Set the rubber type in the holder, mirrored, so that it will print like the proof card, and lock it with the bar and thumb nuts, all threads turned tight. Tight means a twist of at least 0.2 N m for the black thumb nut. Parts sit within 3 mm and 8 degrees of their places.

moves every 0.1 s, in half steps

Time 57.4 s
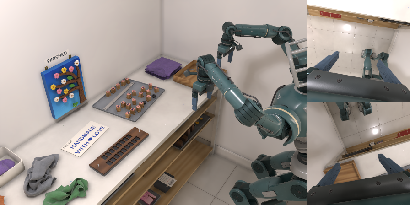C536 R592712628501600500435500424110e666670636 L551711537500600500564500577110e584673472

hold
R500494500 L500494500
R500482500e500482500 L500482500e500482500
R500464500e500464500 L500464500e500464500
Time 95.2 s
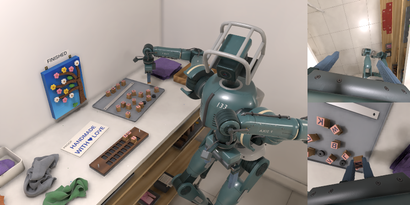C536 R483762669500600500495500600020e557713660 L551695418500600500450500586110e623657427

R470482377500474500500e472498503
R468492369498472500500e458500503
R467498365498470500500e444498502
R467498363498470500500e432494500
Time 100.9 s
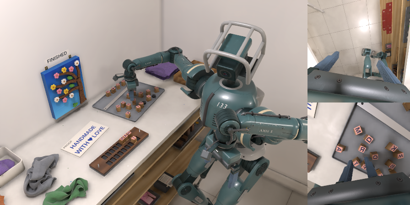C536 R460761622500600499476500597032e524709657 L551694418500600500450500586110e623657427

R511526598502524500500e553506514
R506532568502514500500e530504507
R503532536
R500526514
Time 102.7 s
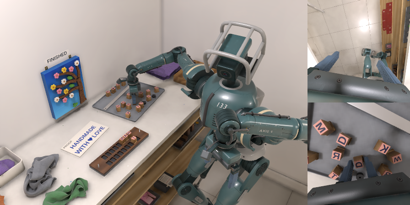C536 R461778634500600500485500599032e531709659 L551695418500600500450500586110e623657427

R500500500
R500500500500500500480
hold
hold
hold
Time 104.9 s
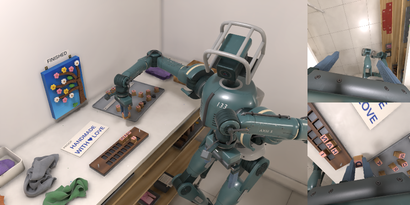C536 R453758572501600501437500578021e494705639 L551695418500600500450500586110e623657427

R482498375498468502500e425480410
R482500377498468502500
R484508378500468500500
R489520396500476500500
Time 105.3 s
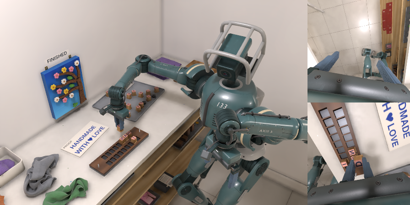C536 R450759546501600501421500561021e479702619 L551695418500600500450500586110e623657427

R491530420498484502500
R492534454
R495530480
R500520496500500500500
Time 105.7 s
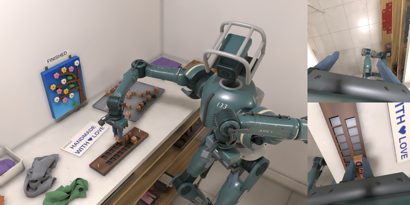C536 R449766538500600500418500557021e474704609 L551695418500600500450500586110e623657427

R500510498
hold
hold
hold
R500512502
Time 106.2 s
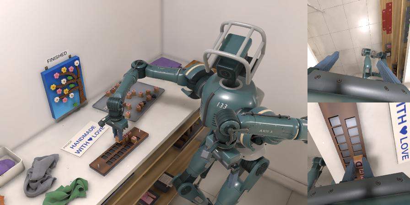C536 R449767537500600500418500557021e474705608 L551695418500600500450500586110e623657427

R500526500
R502534500
R500530500
R500524500
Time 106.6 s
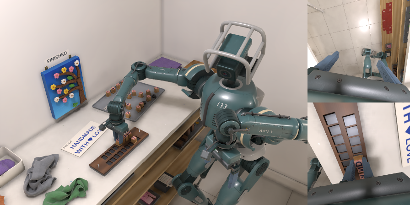C536 R449773538500600500418500557021e474707608 L551695418500600500450500586110e623657427

R500520502
R498516502
R498512502
R500506502
R500506502
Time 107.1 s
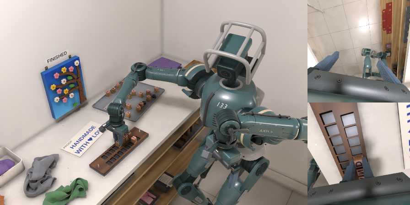C536 R449775538500600500418500557021e474708608 L551695418500600500450500586110e623657427

hold
hold
R500506502500500500512
hold
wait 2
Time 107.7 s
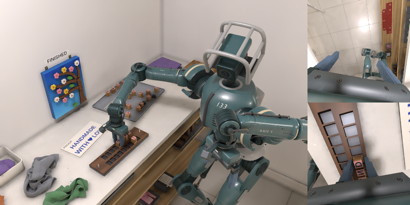C536 R449776538500600500418500557033e474709608 L551695418500600500450500586110e623657427

R500490500
R500474500
R498456506500502500500
R499444518
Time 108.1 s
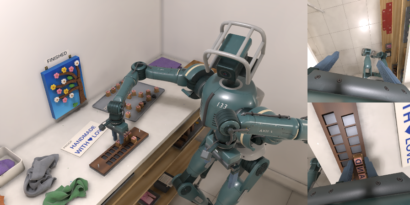C536 R449773538500600500418500557033e474707609 L551695418500600500450500586110e623657427

R493446544500506500500e515474538
R491458576500514500500
R488474604500520498500
R484486621500524498500
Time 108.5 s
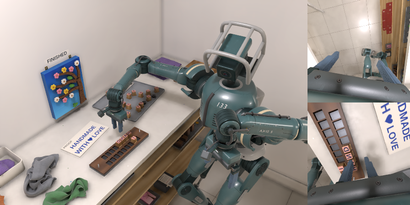C536 R447762553500600500424500565033e480703621 L551695418500600500450500586110e623657427

R482492627500526500500
R484496631502528500500
R484498631502526500500
R482498631500526500500
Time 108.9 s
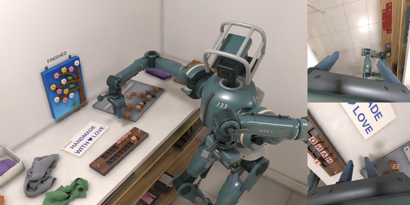C536 R443761580500600500438500578033e492705638 L551695418500600500450500586110e623657427

R482498629500526500500
R484500631502526500500
R486512621502522500500
R487526598500518500500
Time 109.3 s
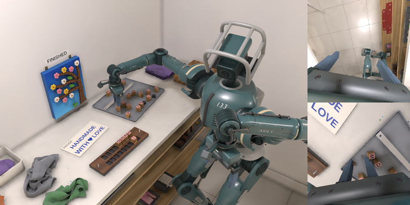C536 R440762607500600500453500588033e504706647 L551695418500600500450500586110e623657427

R490534568500512500500
R495534536
R498526512
R500516502
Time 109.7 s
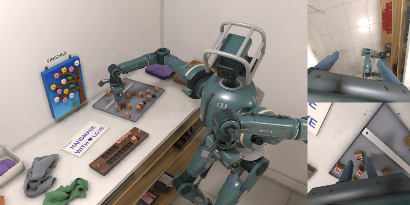C536 R438768617500600500458500591033e506707649 L551695418500600500450500586110e623657427

hold
R500502500
hold
R500500500
hold
R500504500
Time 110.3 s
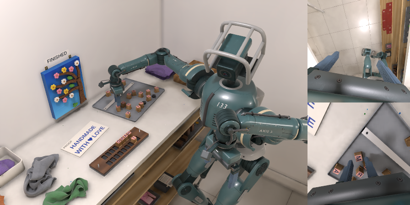C536 R438769617500600500458500591033e506707649 L551695418500600500450500586110e623657427

R500514500
R500528500
R500538498
R500538500
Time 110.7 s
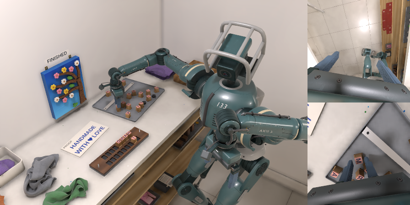C536 R438774617500600500458500591033e506707648 L551695418500600500450500586110e623657427

R500526500
R500514500
hold
hold
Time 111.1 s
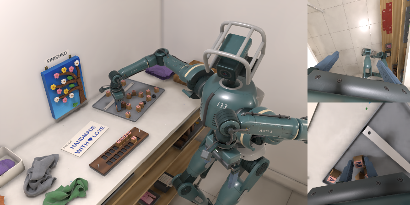C536 R438778617500600500458500591033e505707648 L551695418500600500450500586110e623657427

R500500500500500500480
hold
hold
hold
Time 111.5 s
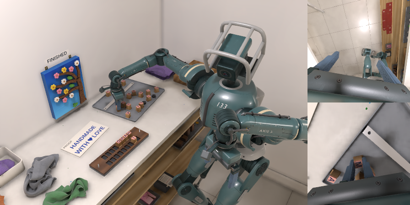C536 R438778617500600500458500591021e505707648 L551695418500600500450500586110e623657427

hold
hold
R500484500
R500464500
R500442498
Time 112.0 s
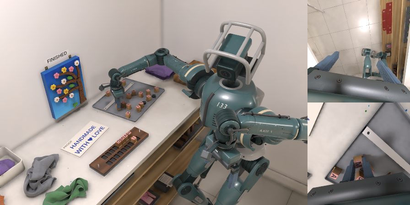C536 R438773617500600500458500591021e506707648 L551695418500600500450500586110e623657427

R502432490500498500500
R503436466500496500500
R504450438500492500500
R505466408500484498500
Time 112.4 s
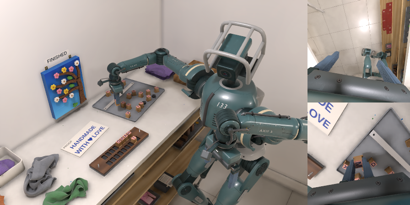C536 R439761608500600500454500589021e505706648 L551695418500600500450500586110e623657427

R508480386500478498500
R510490374500476500500e444488456 Le498500500
R510496370500476500500
R508494372500476500500
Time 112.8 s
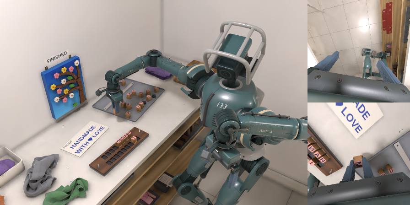C536 R441759581500600500439500579021e493704638 L551695418500600500450500586110e623657427

R510498372500476500500
R510496372498476500500
R510496372498476500500
R510500372500476500500e449486408
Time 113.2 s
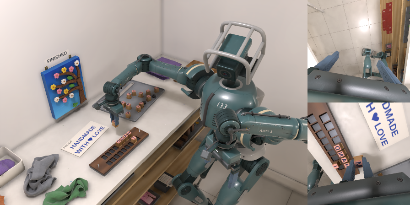C536 R443758554500600500426500567021e481703622 L551695418500600500450500586110e623657427

R510506376500478500500
R508518396498482500500
R505532418498488500500
R502536454
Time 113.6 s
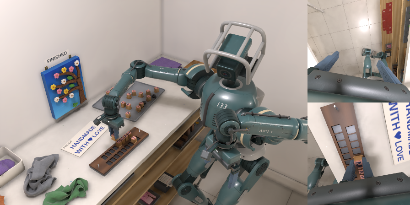C536 R445763533501600500418500558021e473703604 L551695418500600500450500586110e623657427

R501530480500498502500
R500520496
R500510498
hold
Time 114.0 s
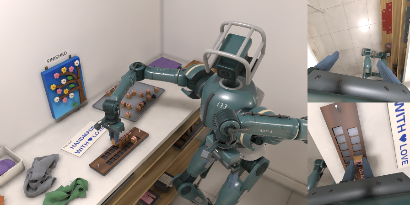C536 R445767532500600500418500558021e472704602 L551695418500600500450500586110e623657427

hold
hold
R500514502
R500528500
R500536500
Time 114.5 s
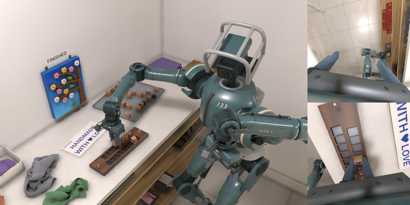C536 R445769532500600500418500558021e472706602 L551695418500600500450500586110e623657427

R500532500
R500526502
R498518502
R498514500
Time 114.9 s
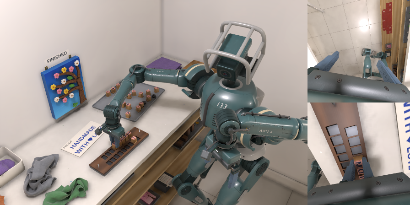C536 R445775532500600500418500558021e472708601 L551695418500600500450500586110e623657427

R498512500
R500508500
hold
hold
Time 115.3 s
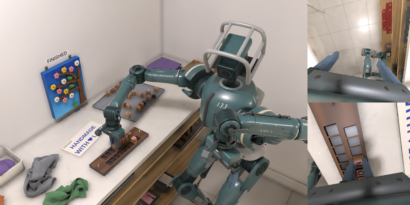C536 R445776532500600500418500558021e472709601 L551695418500600500450500586110e623657427

R500502502500500500512
hold
hold
hold
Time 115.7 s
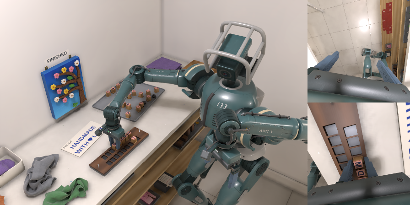C536 R445777532500600500418500558033e472709601 L551695418500600500450500586110e623657427

R500490498
R500474498
R500456506500502500500
R503444522500508500500
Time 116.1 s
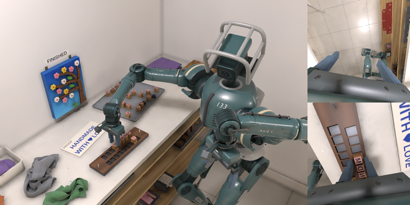C536 R445770533500600500419500559033e472707602 L551695418500600500450500586110e623657427

R508446550500524500500
R513460584500546500500
R516476612500564500500
R518488625500572498500
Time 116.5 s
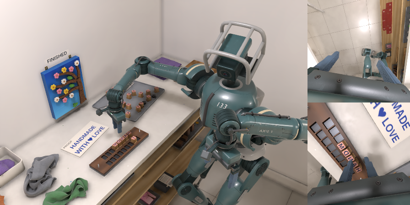C536 R447763549499600500440500580033e478704617 L551695418500600500450500586110e623657427

R520494629500576498500
R520496631500578500500
R521498633500578500500
R521500633500578498500
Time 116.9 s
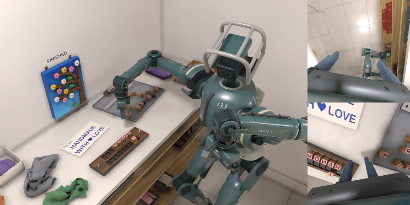C536 R452762580500600500499500600033e494705639 L551695418500600501450500586110e623657427

R518508621500570498500
R515520604502556500500
R510530574502538500500
R505534540500518500500
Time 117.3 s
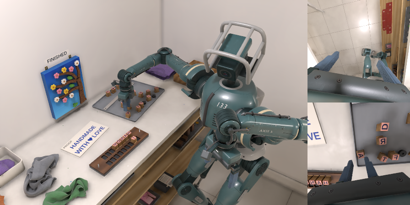C536 R455766599500600500535500594033e509707650 L551695418500600500450500586110e623657427

R502528514500506500500
R500516504
R500506502
hold
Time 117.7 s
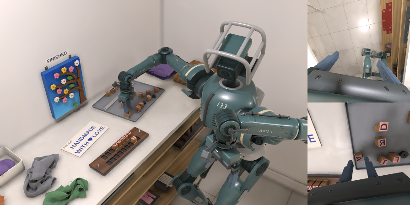C536 R455769601500600500536500593033e510707651 L551695418500600500450500586110e623657427

hold
hold
R500510498
R502522498
R502536498
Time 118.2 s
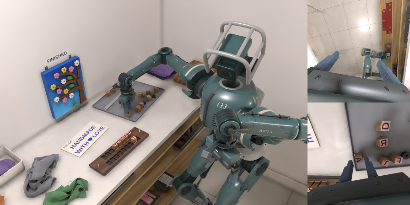C536 R455772600500600500536500593033e510707651 L551695418500600500450500586110e623657427

R500540500
R498532500
R500520500
hold
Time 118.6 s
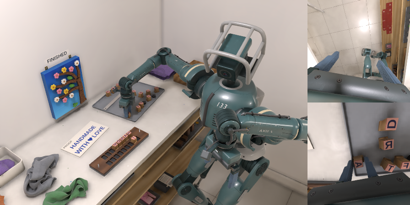C536 R455778600500600500536500593033e509707650 L551695418500600500450500586110e623657427

R500502500
hold
R500500500500500500480
hold
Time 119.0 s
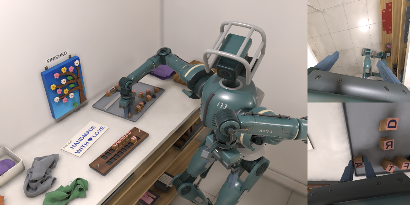C536 R455778600500600500536500593023e509707650 L551695418500600500450500586110e623657427

hold
hold
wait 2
R500482500
R500462498
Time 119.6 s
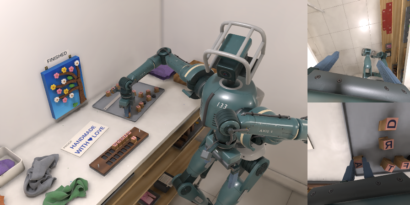C536 R455777600500600500536500593021e509707651 L551695418500600500450500586110e623657427

R500440496
R498430488500496500500
R493436462500484498500
R488450430500468498500
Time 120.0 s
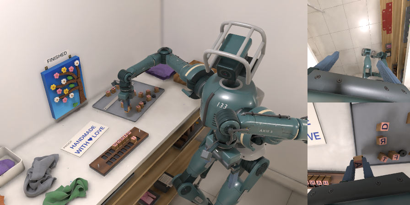C536 R455764597500600500532500595021e508706650 L551694418500600500450500586110e623657427

R479468401502448500500
R476482381500436500500e414486431 Le498500500
R476492369500430500500
R474492369500428502500
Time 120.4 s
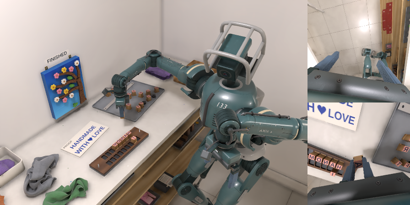C536 R450759573500600500489500599021e491704636 L551695418500600500450500586110e623657427

R476496369500428500500
R476496371498430500500
R476498371498430500500
R476504375498432502500e454492387
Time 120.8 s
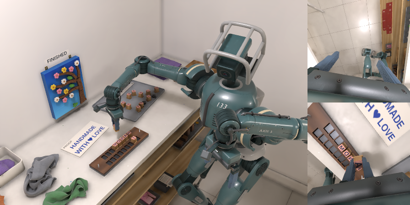C536 R445758545501600500440500580021e476703613 L551695418500600500450500586110e623657427

R480518393500444502500
R483530417500460502500
R490536452498478500500
R495532480
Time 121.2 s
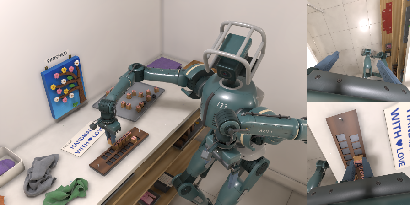C536 R441763528500600501419500558021e471704596 L551695418500600500450500586110e623657427

R498522494
R500512498
hold
hold
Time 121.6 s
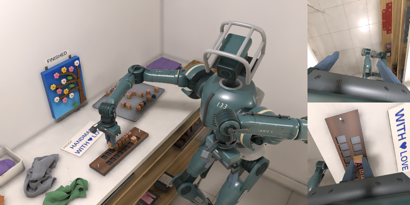C536 R441767526500600500418500557021e471705595 L551695418500600500450500586110e623657427

hold
hold
R498514502
R498528502
R500536502
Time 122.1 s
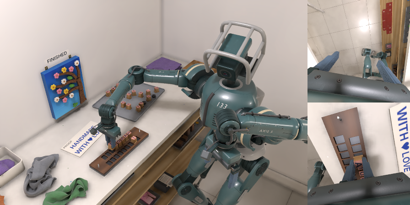C536 R441770527500600500418500558021e471706595 L551695418500600500450500586110e623657427

R500532500
R500526500
R498518502
R498514502
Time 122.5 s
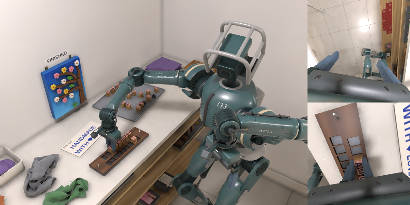C536 R441775527500600500418501558021e471709595 L551695418500600500450500586110e623657427

R498512502
hold
hold
hold
R498502502502500502512
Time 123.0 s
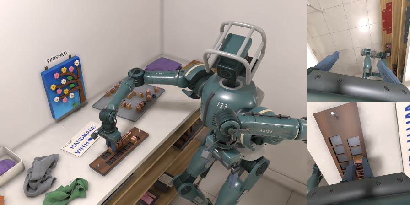C536 R441777527500600499418501558021e471709595 L551695418500600500450500586110e623657427

hold
R500500500500500500500
hold
R500490500
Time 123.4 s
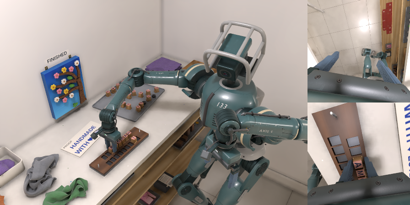C536 R441777527500600500418500558033e471709595 L551695418500600500450500586110e623657427

R500474500
R500456506
R501444520500504500500
R504448552500516500500
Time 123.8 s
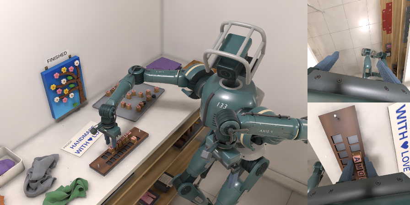C536 R441769529500600500419500559033e471706597 L551695418500600500450500586110e623657427

R505460588500534500500
R504474616500550500500
R506484630500560498500
R507492634500564498500
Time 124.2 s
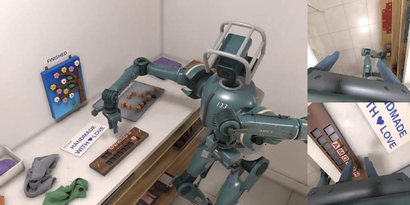C536 R442762551500600500442500582033e478704617 L551695418500600500450500586110e623657427

R507496634500566500500
R507498636500566500500
R507498638500566498500
R507498636502564498500
